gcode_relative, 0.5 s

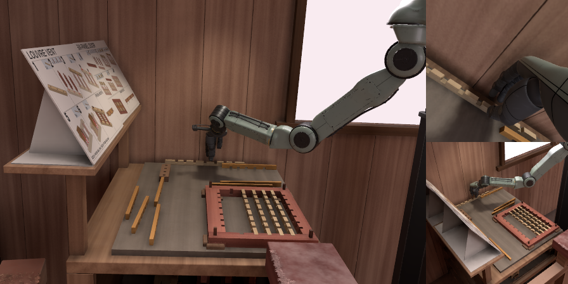R 631 -485 68, 0 -17 -99, -2 -99 17, 17, tips 19 38 149, 31 74 151, 8 74 150, -13 48 80. Base. Camera 764 1267 592, -8 -96 -26, -100 7 5

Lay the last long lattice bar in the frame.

G91 G1 X1.2 Y-1.6 Z-11.4 A0.2 B-0.2 C-0.5 S17.9
